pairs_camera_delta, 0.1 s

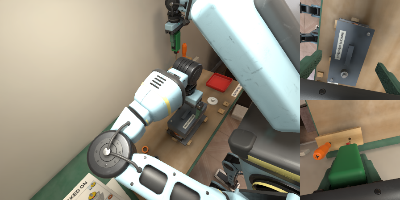R 150 -342 801, 17 61 78, -66 66 -37, 42. L 148 36 579, 17 61 78, -74 -45 51, 110. Base. Camera 706, -17 -61 -78

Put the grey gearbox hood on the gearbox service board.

R: position x=+1 y=+2 z=+0 grip=-10 | L: position x=+2 y=+1 z=+3 | base forward=+0 left=+0 turn_left=+0.0
